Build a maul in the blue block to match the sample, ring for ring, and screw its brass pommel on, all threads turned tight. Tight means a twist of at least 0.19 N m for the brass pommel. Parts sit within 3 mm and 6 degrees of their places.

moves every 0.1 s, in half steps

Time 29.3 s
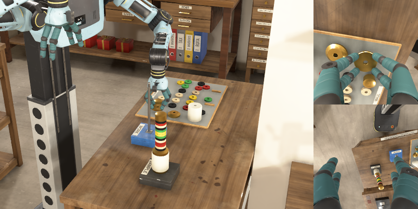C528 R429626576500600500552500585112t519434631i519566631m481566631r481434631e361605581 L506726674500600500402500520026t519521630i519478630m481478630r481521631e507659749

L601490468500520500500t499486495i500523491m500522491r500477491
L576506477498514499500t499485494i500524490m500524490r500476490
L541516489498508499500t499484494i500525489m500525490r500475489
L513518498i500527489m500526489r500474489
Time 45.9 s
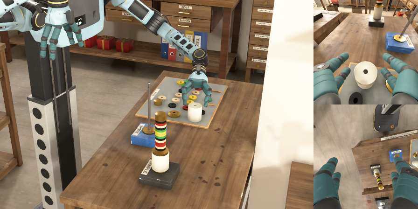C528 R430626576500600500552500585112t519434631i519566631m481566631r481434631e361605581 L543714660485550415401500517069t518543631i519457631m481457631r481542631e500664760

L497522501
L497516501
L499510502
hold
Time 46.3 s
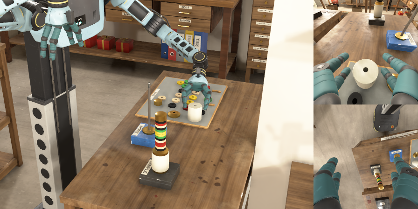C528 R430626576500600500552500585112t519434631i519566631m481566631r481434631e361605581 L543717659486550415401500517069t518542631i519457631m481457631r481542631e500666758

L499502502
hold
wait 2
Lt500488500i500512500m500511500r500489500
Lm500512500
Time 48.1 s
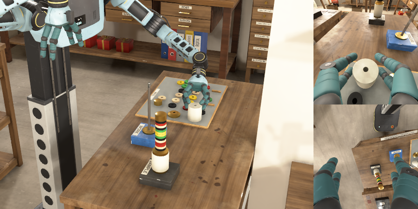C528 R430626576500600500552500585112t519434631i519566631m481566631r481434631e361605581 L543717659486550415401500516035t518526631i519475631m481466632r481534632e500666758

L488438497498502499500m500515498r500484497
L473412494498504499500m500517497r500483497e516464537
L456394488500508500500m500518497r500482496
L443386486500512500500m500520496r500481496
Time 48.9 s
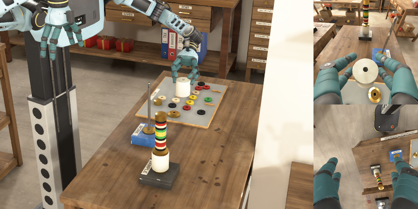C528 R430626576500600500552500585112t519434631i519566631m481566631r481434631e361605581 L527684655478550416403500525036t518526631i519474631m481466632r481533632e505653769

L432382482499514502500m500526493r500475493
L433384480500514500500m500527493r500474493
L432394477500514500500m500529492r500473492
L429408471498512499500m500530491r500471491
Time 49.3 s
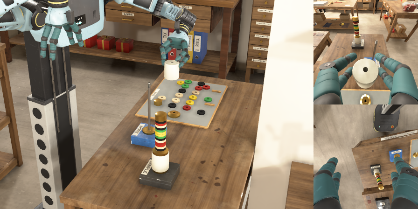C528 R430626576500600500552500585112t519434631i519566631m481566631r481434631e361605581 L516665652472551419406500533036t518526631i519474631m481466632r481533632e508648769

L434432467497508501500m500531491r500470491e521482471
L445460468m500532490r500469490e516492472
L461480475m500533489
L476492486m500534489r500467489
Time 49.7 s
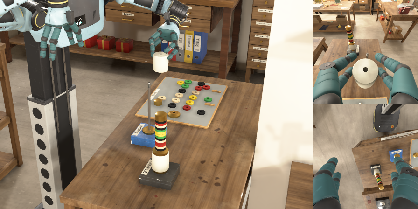C528 R430626576500600500552500585112t519434631i519566631m481566631r481434631e361605581 L505656646469550419407500536036t518526631i519474631m481466632r481533632e511646764

L487496495m500535488r500466488
Lm500536487r500465487
Lm500537486r500464487
L499498502m500539485r500463486
Lr500462486
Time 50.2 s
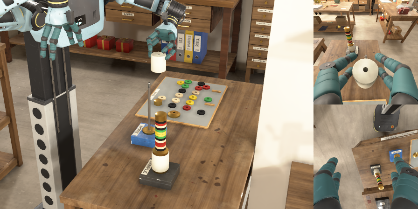C528 R430626576500600500552500585112t519434631i519566631m481566631r481434631e361605581 L504656645469550419407500536036t518526631i519474631m481467632r481533632e511646763

Lm500540484r500461485
Lm500541483r500461484
L497498498m500542483r500460484
L489498482m500543483r500459484
L482500462r500458483
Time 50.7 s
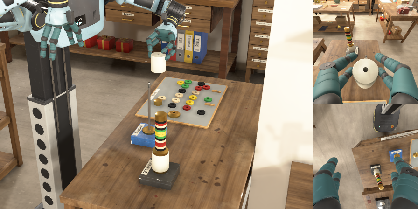C528 R430626576500600500552500585112t519434631i519566631m481566631r481434631e361605581 L503656644469550419407500536036t518526631i519474631m481467632r481533632e511646762

L476500445m500544482
L472502436r500457482
L471500430500500500500
L471500435r500456482
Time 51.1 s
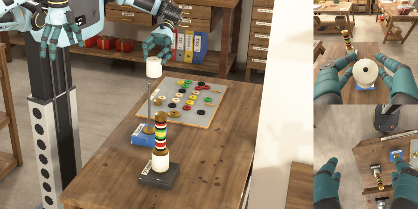C528 R430626576500600500552500585112t519434631i519566631m481566631r481434631e361605581 L499656632469550419407500536036t518526631i519474631m481467632r481533632e513648751

L475498447
L481500464500500500500
L489498480
L493500492
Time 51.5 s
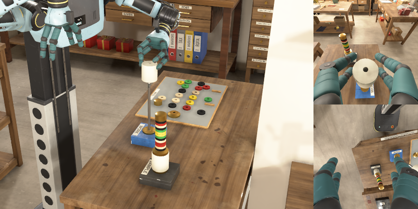C528 R429626576500600500552500585112t519434631i519566631m481566631r481434631e361605581 L496656624468550420407500537036t518526631i519474631m481467632r481533632e513649742

L497504498
L499508502
L498508503
L500508504
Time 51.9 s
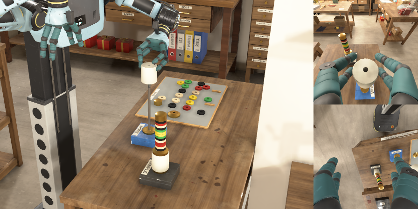C528 R430626576500600500552500585112t519434631i519566631m481566631r481434631e361605581 L495658623468550419407500536036t518526631i519474631m481467632r481533632e513650742

L500508504
L500508504
L498508503
L498506503
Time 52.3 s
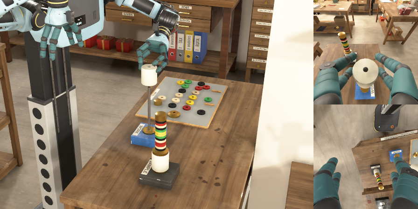C528 R430626576500600500552500585112t519434631i519566631m481566631r481434631e361605581 L496659623468550419407500536036t518526631i519474631m481467632r481533632e512650742

hold
hold
hold
L499500506497500501500
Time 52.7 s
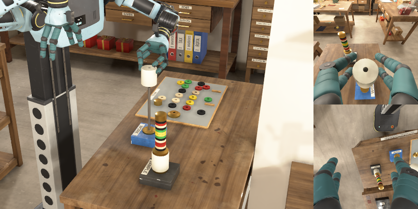C528 R430626576500600500552500585112t519434631i519566631m481566631r481434631e361605581 L495660623468550419407500536036t518526631i519474631m481467632r481533632e512651742

L500502507
L501506510495500501500
L503506511494500503500
L501508510494500503500
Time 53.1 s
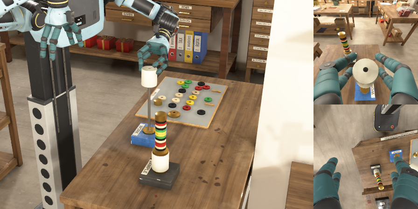C528 R430626576500600500552500585112t519434631i519566631m481566631r481434631e361605581 L496661624468547418407500536036t518526631i519474631m481467632r481533632e512652744

L502512508495500501500
L500516507
L500520504
L497530498504500498500
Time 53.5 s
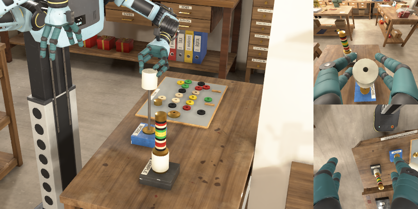C528 R429626576500600500552500585112t519434631i519566631m481566631r481434631e361605581 L496664625467545417407500536036t518526631i519474631m481467632r481533632e510654746

L494542494508500498500e500500488
L494560494509500496500
L497574498
L497582501
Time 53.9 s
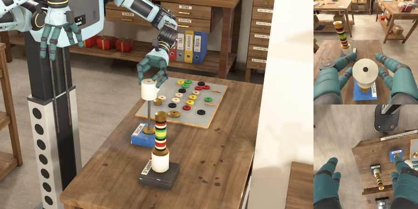C528 R430626576500600500552500585112t519434631i519566631m481566631r481434631e361605581 L496674623468550419407500537036t518526631i519474631m481467632r481533632e510655744

L499586502
L500588504
L500590504
L498590503
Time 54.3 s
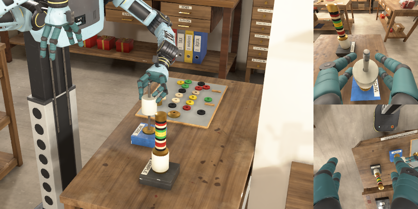C528 R430626576500600500552500585112t519434631i519566631m481566631r481434631e361605581 L496692623468550419407500537036t518526631i519474631m481467632r481533632e505661744

L499586502
L499576502
L498562503
L500544504
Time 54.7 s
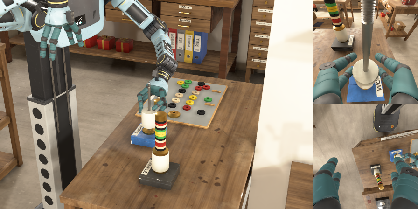C528 R430626576500600500552500585112t519434631i519566631m481566631r481434631e361605581 L496705623468550419407500537036t518526631i519474631m481467632r481533632e501667742

L500530504
L501516503
L500510504
hold
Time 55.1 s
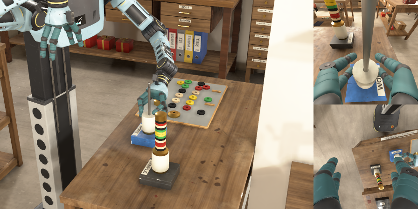C528 R430626576500600500552500585112t519434631i519566631m481566631r481434631e361605581 L496709623468550419407500537036t518526631i519474631m481467632r481533632e499668742

L498500503
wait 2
L501498503500498500500t500505500i500495500m500541484r500459484
L500498504500494500500t500515500i500485500m500532489r500468489
Lm500531489r500470489
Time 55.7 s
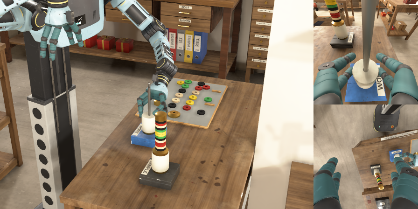C528 R430626576500600500552500585112t519434631i519566631m481566631r481434631e361605581 L496709623469550419407500536047t518532631i519469631m481467632r481533632e499668742

L498496503500494500500m500529490r500471490
L498496503500494500500m500528491r500472491e507494504
L500494507500494500500m500527491r500473491
L506486522m500526492r500475492
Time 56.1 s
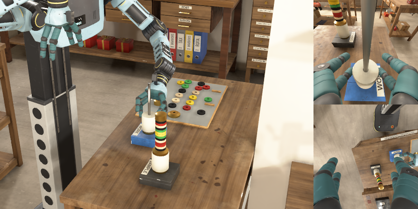C528 R429626576500600500552500585112t519434631i519566631m481566631r481434631e361605581 L496709623472550418405500532065t518541631i519460631m481466631r481533631e500668743

L512476539501498498500m500524493r500476493
L522470561505498499500m500523493r500477493
L530470577511498497500m500522494r500478494
L536482581524498495500m500519495r500480495
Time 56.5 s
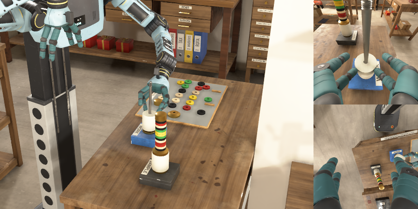C528 R429626575500600501552499585112t519434631i519566631m481566631r481434631e361605581 L498705629474552418405500530066t518541631i519459631m481474629r481527630e502664752

L534502570535496492500m500490502r500508502
L534518557542496492500m500477505r500522505
L533524551547494490500m500476504r500524504
L531524550547494490500r500517502
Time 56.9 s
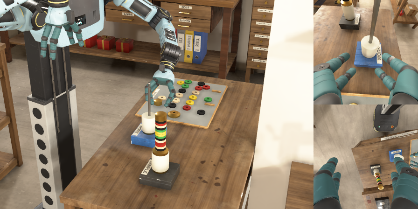C528 R430626577500600500552500585112t519434631i519566631m481566631r481434631e361605581 L505706642479568429404499528066t518541631i519459631m481471630r481528630e506658755

L530524552547494490500
L532526553547494490500
L532526553547494490500m500498500
L532526553547494490500
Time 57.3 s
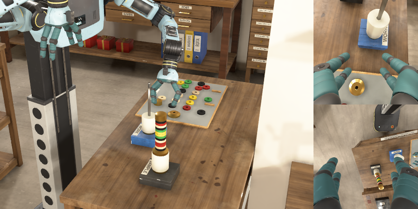C528 R429626576500600500552500585112t519434631i519566631m481566631r481434631e361605581 L511711651486586450403498523066t518541631i519459631m481460631r481540631e509654753

L531526550547496490500e516478468
L531526550547496490500
L531528550548494488500
L529536549545494489500
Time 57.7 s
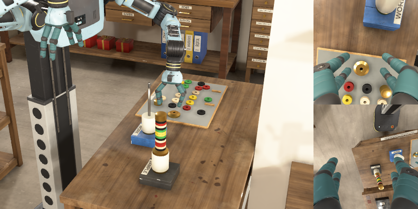C528 R430626576500600500552500586112t519434631i519566631m481566631r481434631e361605581 L517716660493597475402498520066t518541631i519459631m481459631r481541631e512651748

L527544545541496489500
L519552534532496493500
L510554522519498495500
L505538512
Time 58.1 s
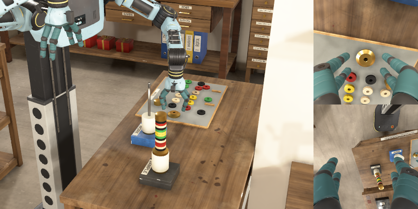C528 R430626576500600500552500585112t519434631i519566631m481566631r481434631e361605581 L522725667499600499401500516066t518541631i519459631m481459631r481541631e511652742

hold
L500504504501500498500
hold
hold
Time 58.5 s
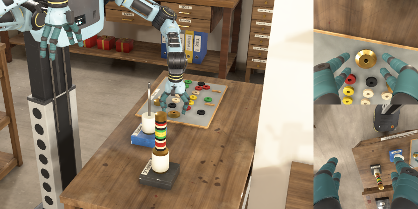C528 R429626576500600500552500585112t519434631i519566631m481566631r481434631e361605581 L522728668500600500401500516066t518541631i519459631m481459631r481541631e511653741

L499504502t500495500i500505500m500505500r500495500
L499510502
L498516503t500495500i500505500m500505500r500495500
L498518503t500495500i500505500m500505500r500495500
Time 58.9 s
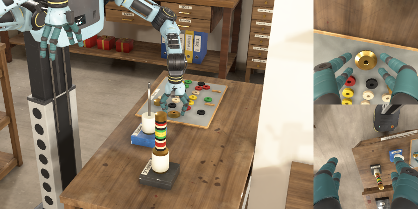C528 R430626576500600500552500585112t519434631i519566631m481566631r481434631e361605581 L522729668500600500401500516057t518537631i519463631m481463631r481537631e510654741

L498516503t500496500i500506500m500506500r500494500
L498512503t500498500i500502500m500503500r500497500
Lt500494500i500509499m500510499r500490499
L498504503t501500500i500499500m500499500r500501500
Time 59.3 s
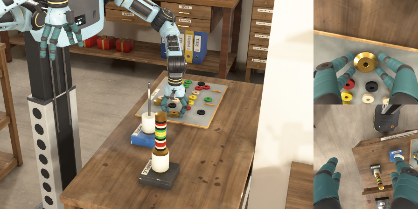C528 R429626576500600500552500585112t519434631i519566631m481566631r481434631e361605581 L522732668500600500401500516048t518532631i519468631m481469631r481531631e510655740

Lt500501500i500499500m500498500r500502500
hold
hold
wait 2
Lt500495500i500505500m500505500r500495500
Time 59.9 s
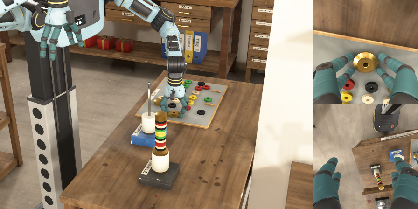C528 R429626576500600500552500585112t519434631i519566631m481566631r481434631e361605581 L522732668500600500401500516049t518533631i519468631m481467631r481533631e510655740

hold
Lt500495500r500495500
Lt500495500i500504500m500505500r500495500
Lt500495500i500505500m500505500r500495500
Lt500496499i500507499m500507499r500493498
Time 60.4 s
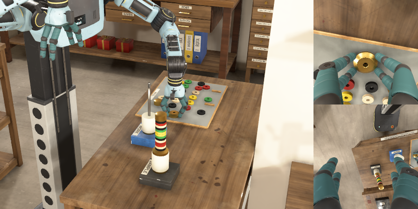C528 R429626576500600500552500585112t519434631i519566631m481566631r481434631e361605581 L522732668500600500401500516038t518526631i519473631m481472631r481527631e510655740

Lt500486496i500522493m500522493r500478493
Lt500477491i500535485m500536484r500465484
Lt500481493i500529487m500531487r500470487
Lt500481493i500529487m500529487r500470486
Li500530486m500530486r500469485
Lt500480492i500531485m500531485r500467485
Lt500479491i500532484m500532484r500466484
Lt500478491i500533483m500533483r500465483
Li500534482m500535482r500464481
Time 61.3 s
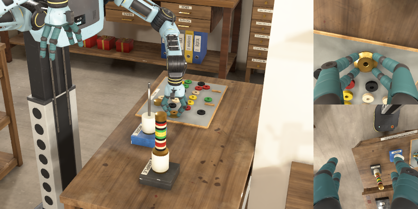C528 R429626576500600500552500585112t519434631i519566631m481566631r481434631e361605581 L522731668500600500401500516025t520520629i519479630m481478630r481522630e510655740

hold
L499492502
L497470501
L491438492t498481492i500532485m500532485r500467484
L480408479500498500500t498486495i500524490m500525490r500474489e517468494
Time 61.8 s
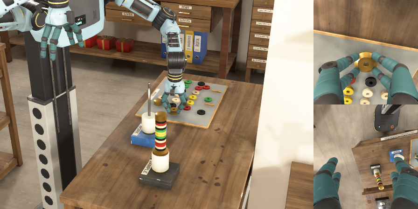C528 R430626576500600500552500585112t519434631i519566631m481566631r481434631e361605581 L522727668500600500401500516024t521519629i519479630m481479630r481522630e511654741

L469388466t498484494i500528488m500528488r500470487e519464479
L461382455500496500500t498481492i500531484m500532484r500466483e517464466
L456380447501496503500t498479491i500534482m500535482r500463481e513466454
L456382445501496503500e509466445
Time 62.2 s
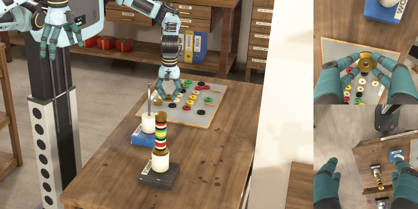C528 R429626576500600500552500585112t519434631i519566631m481566631r481434631e361605581 L515705659500600500401500514022t520519629i519480630m481479630r481522630e513647737

L455382446502496501500e507462439
L455380446500496500500m500535481
L454380448500496500500
L454382448500496500500
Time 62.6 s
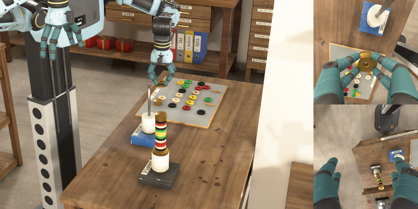C528 R430626576500600500552500585112t519434631i519566631m481566631r481434631e361605581 L507684649500600500401500511022t520518629i519480630m481478630r481522631e514641726

L454392444500496500500e495432428
L455406437e488430424
L460430438
L468458447499498502500
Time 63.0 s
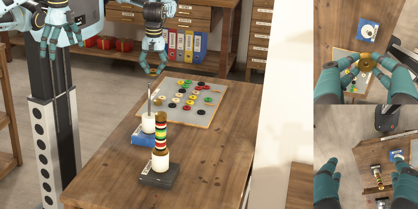C528 R429626576500600500552500585112t519434631i519566631m481566631r481434631e361605581 L499669638500600500400500510022t520518629i519481630m481478630r481523631e512630713

L478480462
L487492479
L492496491
hold
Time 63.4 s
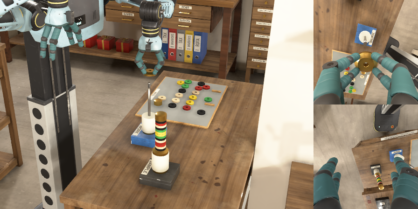C528 R430626576500600500552500585112t519434631i519566631m481566631r481434631e361605581 L497668633500600500400500509022t520518629i519481630m481478630r481523631e509628708

hold
L499498502
hold
hold
L498500483
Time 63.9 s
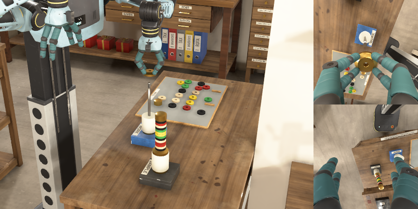C528 R429626576500600500552500585112t519434631i519566631m481566631r481434631e361605581 L497668633500600500400500509022t520518629i519481630m481478630r481523631e509628707

L499502465
L498502455
L498502460
L498500471
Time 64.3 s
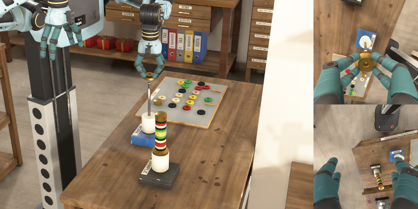C528 R429626576500600500552500585112t519434631i519566631m481566631r481434631e361605581 L497668626499600500400499509022t520518629i519481630m481478630r481523631e505627701

L498500483
L499502495
L499504502
L498508503
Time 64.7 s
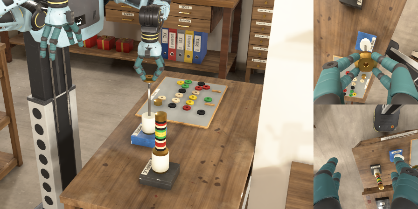C528 R430626576500600500552500585112t519434631i519566631m481566631r481434631e361605581 L497669623500600500400500509022t520518629i519481630m481478630r481523631e503627699

L498510503
L498510503
L498508503
L500508504
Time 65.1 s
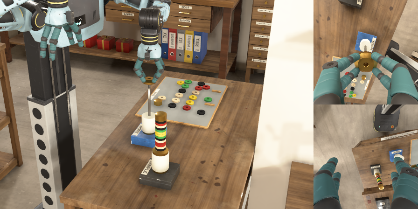C528 R429626576500600500552500585112t519434631i519566631m481566631r481434631e361605581 L496671623500600500400500509022t520518629i519481630m481478630r481523631e503628699

L500508504
L500508504
L498506503
L498504503
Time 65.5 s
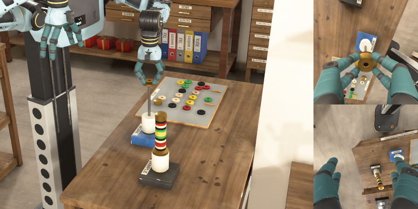C528 R430626576500600500552500585112t519434631i519566631m481566631r481434631e361605581 L497673623500600500400500509022t520518629i519481630m481478630r481523631e503629699

hold
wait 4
L500496504
L499496506
hold
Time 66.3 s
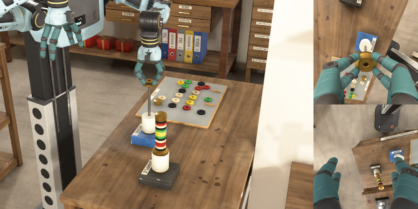C528 R430626576500600500552500585112t519434631i519566631m481566631r481434631e361605581 L497673623500600500400500509022t520518629i519481630m481478630r481523631e503629699

hold
hold
L500500504498500499500
L499502506496500500500
L499504509493500500500
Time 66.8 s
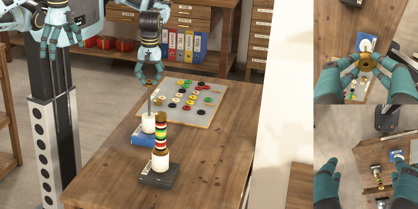C528 R429626576500600500552500585112t519434631i519566631m481566631r481434631e361605581 L497674624500600499400500509022t520518629i519481630m481478630r481523631e504630700

L499504509490500501500
L499506509
L500510507493500500500
L499514506
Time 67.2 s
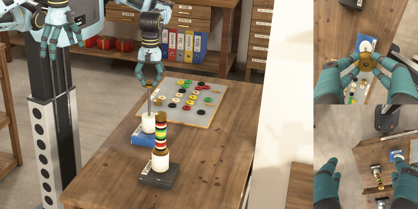C528 R430626576500600500552500585112t519434631i519566631m481566631r481434631e361605581 L497676624499600493400500509022t520518629i519481630m481478630r481523631e506632703

L498520503
L497528501504500500500
L497540498510500499500
L498554499512500500500
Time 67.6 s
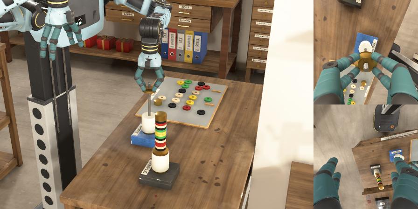C528 R430626576500600500552500585112t519434631i519566631m481566631r481434631e361605581 L497681624499600496400500509022t520518629i519481630m481478630r481523631e505634702

L498564499510500499500e480514479
L499562502
L498550503
L498536503
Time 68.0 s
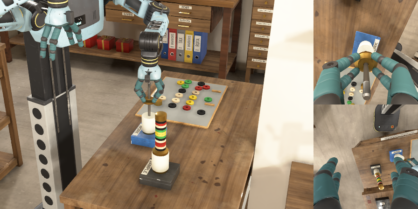C528 R430626576500600500552500585112t519434631i519566631m481566631r481434631e361605581 L497693624500600501400500509022t520518629i519481630m481478630r481523631e502637700

L498524503
L498514503
hold
L498502503
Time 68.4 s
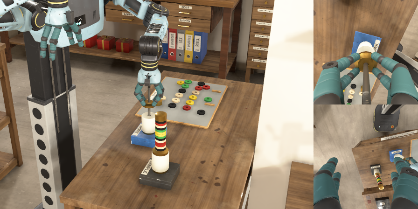C528 R430626576500600500552500585112t519434631i519566631m481566631r481434631e361605581 L496695624500600500400500509022t520518629i519481630m481478630r481523631e501639700

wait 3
L500498504t499480491
Lt499487495i500524489m500526489r500472488
Lt498501500i500505498m500507498r500492497
Lt498512502i500490501m500492501r500506500
